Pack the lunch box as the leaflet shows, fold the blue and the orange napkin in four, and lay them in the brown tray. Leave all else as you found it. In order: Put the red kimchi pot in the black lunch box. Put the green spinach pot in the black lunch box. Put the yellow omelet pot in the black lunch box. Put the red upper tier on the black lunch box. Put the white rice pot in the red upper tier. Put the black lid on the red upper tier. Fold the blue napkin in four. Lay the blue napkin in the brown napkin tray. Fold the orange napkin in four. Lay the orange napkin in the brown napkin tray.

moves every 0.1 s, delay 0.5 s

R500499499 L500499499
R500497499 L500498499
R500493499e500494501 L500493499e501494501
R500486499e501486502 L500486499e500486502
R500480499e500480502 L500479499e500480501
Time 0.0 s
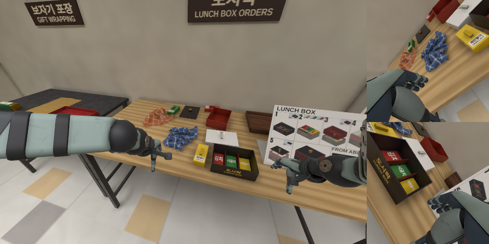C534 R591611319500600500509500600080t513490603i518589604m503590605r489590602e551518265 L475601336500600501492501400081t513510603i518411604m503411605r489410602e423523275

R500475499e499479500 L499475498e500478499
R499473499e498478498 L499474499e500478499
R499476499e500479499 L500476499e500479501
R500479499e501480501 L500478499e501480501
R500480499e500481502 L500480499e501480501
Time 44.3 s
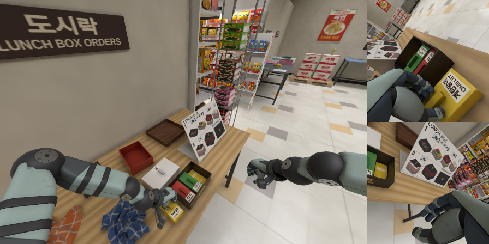C534 R570620326500600500491500600021t513523604i518556606m503556605r490557602e605535250 L486662323500600501432501427025t513480605i517442606m504442605r489443602e414568301

Li500508499m500505500r500506500
Li500508500m500506500r500501499
Li500501500m500505500
Lm500505500
Lt500492498i500506498m500502499r500501500
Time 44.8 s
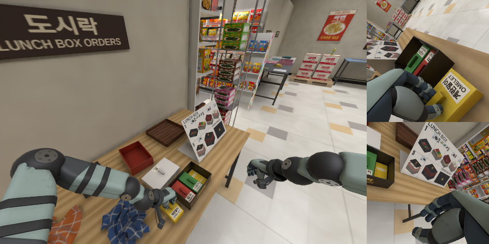C534 R570620326500600500491500600021t513523604i518556606m503556605r490557602e606535250 L486662323501600501432501427015t513477605i518450606m504448606r489451603e414568301

Lt502478493i499514495m500505497r501502499
Lt504466485i498521490m500508495r501504499
Lt504463482i497523488m500510495r501505498
L498501498i497524488m501510495r500504498
L498497498
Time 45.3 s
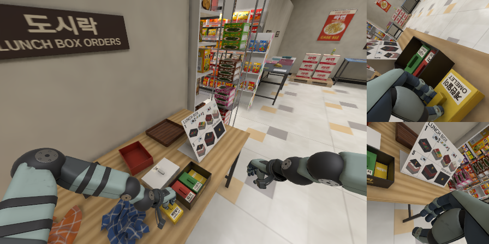C534 R570620326500600500491500600021t513523604i518556606m503556605r490557602e605535250 L486662323501600501432501427012t513479605i518454606m504454606r489453602e414568301

L499491498i497524487
L500478499
L501467500e498479493
L503461502
L508461505500499500500
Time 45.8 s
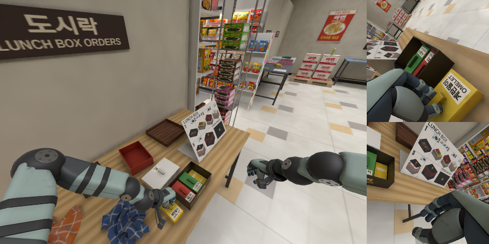C534 R570620326500600500491500600021t513523604i518556606m503556605r490557602e605535250 L486662322500600500432501427008t513476604i518456606m503455605r490455601e414568300

L516468512500498500500
L523477517500497500500
L524485517500497500500
L519490513500497500500r501503499
L510495507t505463482
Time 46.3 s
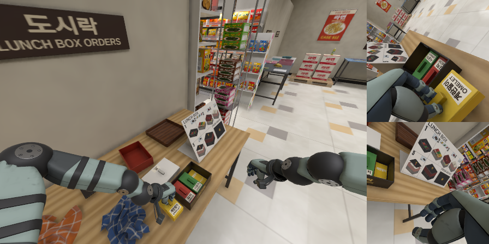C534 R570620325500600500491500600021t513523604i518556606m503556605r490557602e606535250 L487648323500600500432501426008t513476604i518456606m505455605r489455601e414556297

L503497501501500500500
hold
hold
B501499500
B507496500
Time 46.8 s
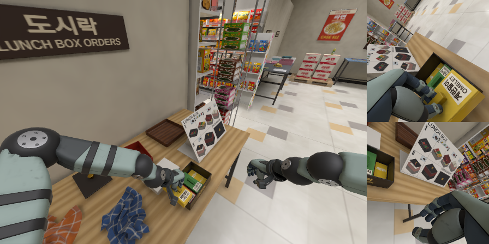C534 R570620325500600500491500600021t513523604i518556606m503556605r490557602e605535250 L497639330500600500436500423008t513476604i518456606m505455605r490455601e425550299

B517489500
B529481500
B538474501
B545470501
L502500501 B547469500
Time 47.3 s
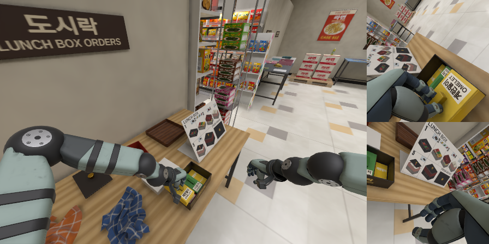C534 R570620326500600500491500600021t513523604i518556606m503556605r490557602e606535251 L498639331500600501436501423008t513476604i518455606m505455605r490455601e426550300

B544470500
B538474500
B529480501
B518488500
hold
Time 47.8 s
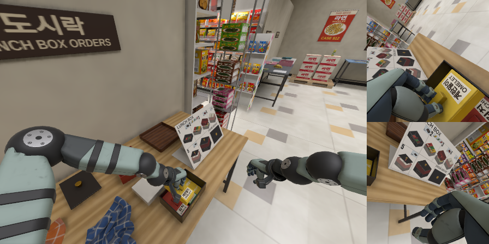C534 R570620326500600500491500600021t513523604i518556606m503556605r490557602e607535253 L498639331500600501436500423008t513475604i518455606m505455605r490455601e427551302

hold
hold
hold
hold
hold
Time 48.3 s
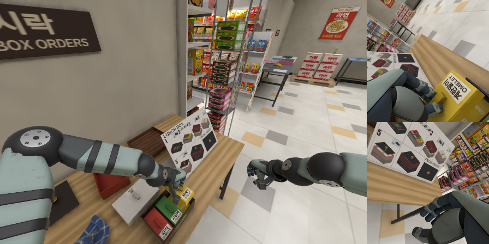C534 R569620324499600500491500600021t513523604i518556606m503556605r490557602e604535248 L497639330500600500436500423008t513475604i518455606m505455605r490455601e423550297

hold
hold
hold
hold
L499503499
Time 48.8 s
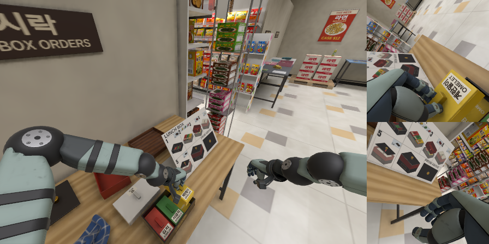C534 R570620326500600500491500600021t513523604i518556606m503556605r490557602e606535250 L497639331500600501436501423008t513475604i518455606m505455605r490455601e425551299

L499507499501500499500
L499510499501501499500
L498513498501501498500
L497514498502501498500
L498515497
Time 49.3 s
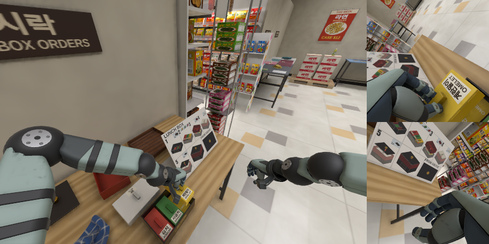C534 R570620325500600500491500600021t513523604i518556606m503556605r490557602e606535250 L498639331500600501436501423008t513475604i518455606m505455605r490455601e425551299

L499516498
L499518499
L499520499i497525486
L500522499
L499520499
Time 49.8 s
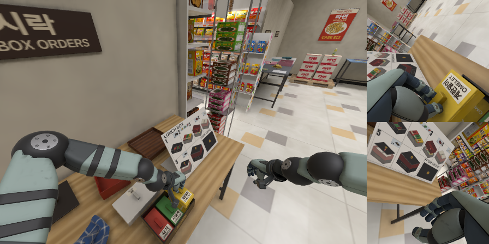C534 R570620325500600500491500600021t513523604i518556606m503556605r490557602e606535250 L497646330503600503435504424008t514475604i518455606m505455605r490455601e424557301

L499516499
L500511499
L500506498
L499503499
L499502500500500500500
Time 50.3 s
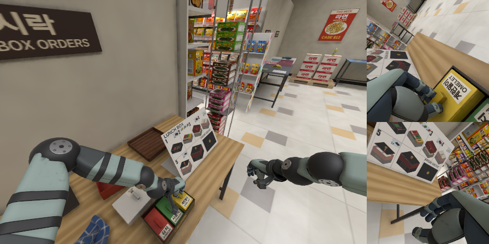C534 R570620325500600500491500600021t513523604i518556606m503556605r490557602e605535250 L497657330503600503435504424008t514476604i518455606m505455605r490455601e426564304

hold
hold
L500502500t503471488i498519490m500507496r500502499
Lt501490498i499507498m500502499r500501500
Lt500501500i500499500m500499500r500499500
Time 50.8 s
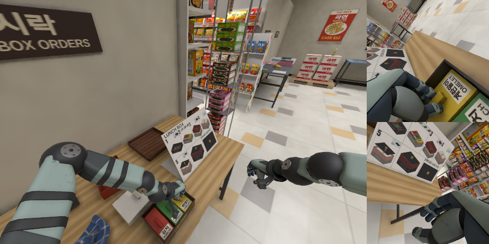C534 R570620326500600500491500600021t513523604i518556606m503556605r490557602e606535251 L497661331503600504435505424008t513476604i518456606m505455605r490455602e426567305

hold
Li500499500m500498500r500499500
Lt500500499r500498500
Lt500502500i500497500m500495500r500496500
Lt500505500i500490499m500489500r500493500
Li500487498m499488500r500492500
L500501500t499504500i500486498m499485500
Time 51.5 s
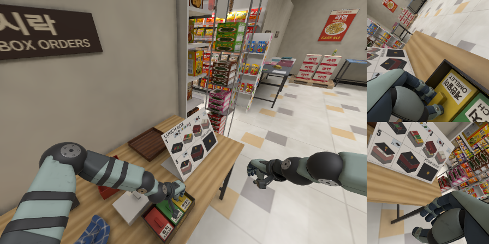C534 R570620326500600500491500600021t513523604i518556606m503556605r490557602e606535251 L497661331503600504435505424011t513478605i518454606m505456605r490454602e426567305

Li499489498m499484500r500494501
Li500497500m498484501r500495501
Lt500497500i500501501m499493502r500498500
Li500501502r500501500
Li500502501
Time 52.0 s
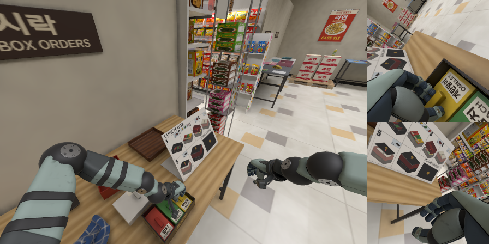C534 R570620326500600500491500600021t513523604i518556606m503556605r490557602e606535251 L497661331503600504435505424021t513481604i518443604m504451603r490446601e426567306

Li500503500
Lt500497500i500501500m500499501r500502500
L500501501t501486497i500506499m500502500r500503500
Lt502476492i500512497m500504499
Lt503477490i500513496m500504498
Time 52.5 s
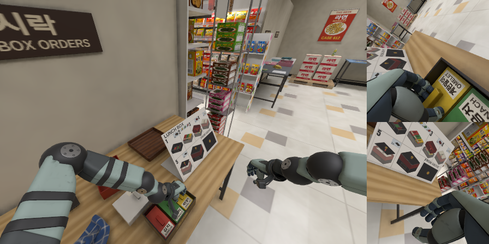C534 R570620326500600500491500600021t513523604i518556606m503556605r490557602e606535251 L497661331503600504435505424024t513480604i518440605m503445604r490443602e426567305

L499499500t499509502i500498501m500496501r500498500
L499490500t499511503i500496502m500495502r500497500e497496498
L498479500t499512503
L490473500500500499500t500506501
L480473502501501499500t500501500i500500499m500501500
L466481504502502498500t500498499i500501499
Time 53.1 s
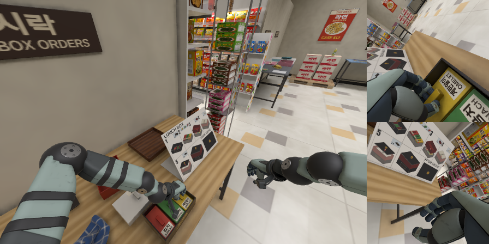C534 R570620326500600500491500600021t513523604i518556606m503556605r490557602e606535251 L497661331503600504435505424009t513469602i518447604m503447604r490446602e426567305

L455491506503502497500t500498500
L449497507504501496500
L447499508504501496500e451514466
L447500507504502496500e455517463
L447500507504502496500e462516462
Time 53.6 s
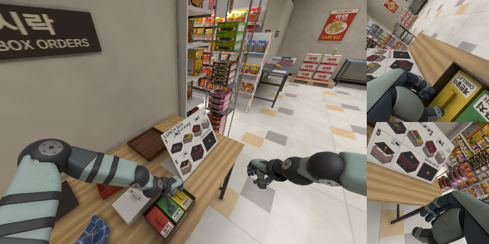C534 R570620325500600500491500600021t513523604i518556606m503556605r490557602e605535250 L491650332504600505434506425024t513479605i518443605m503443606r490443602e414560298

L448500507504502497500e469516464
L448500508504502497500e475515466
L447500508504502497500e479514467
L448500508503502496500
L448499508503502496500
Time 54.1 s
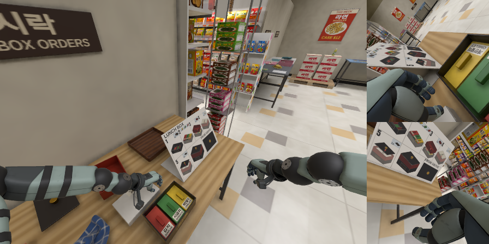C534 R570620325500600500491500600021t513523604i518556606m503556605r490557602e606535250 L464649337512599512433517428021t513478605i518444605m503444606r490443602e389567280

L448499508504501497500
L448499508504501497500
L449499507504502496500
L448500507504502496500
L448500507504501497500
